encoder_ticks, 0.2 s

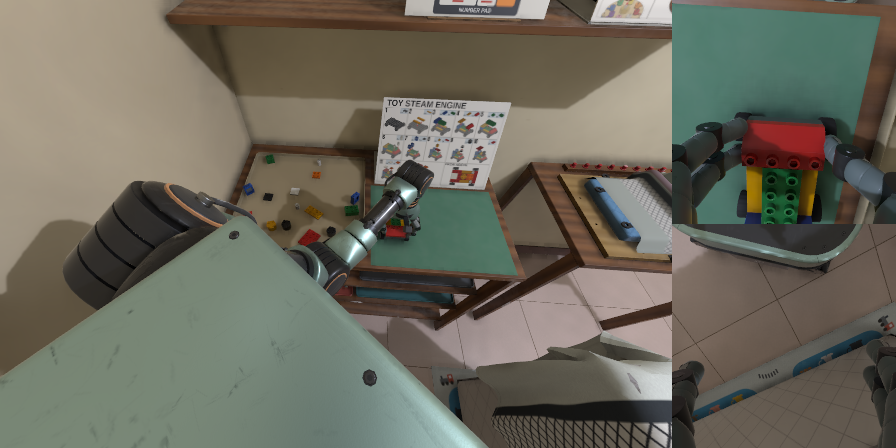R joints -29 11 64 16 -36 -23, 102 -331 522, 0 0 -100, 97 26 0, 126, tips 0 -75 146, 12 74 147, -12 74 147. L joints 24 -4 79 -3 -102 -49, 543 208 850, 2 -1 -100, -64 77 -2, 57, tips 0 37 144, 12 -37 146, -12 -37 146. Torso joints 770. Base. Head 44 56. Camera 98 48 1520, 41 39 -83, 69 -72 0
1720,2172,2774,2232,1644,1789,126,0,-75,146,12,74,147,-12,74,147,2322,2006,2948,2017,882,1489,57,0,37,144,12,-37,146,-12,-37,146,770,0,0,2048,2547,2684

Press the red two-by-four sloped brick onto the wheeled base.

1718,2172,2779,2230,1639,1791,126,0,-75,146,12,74,147,-12,74,147,2319,2007,2943,2022,887,1490,43,0,22,141,12,-25,144,-12,-25,144,769,0,0,2048,2546,2684
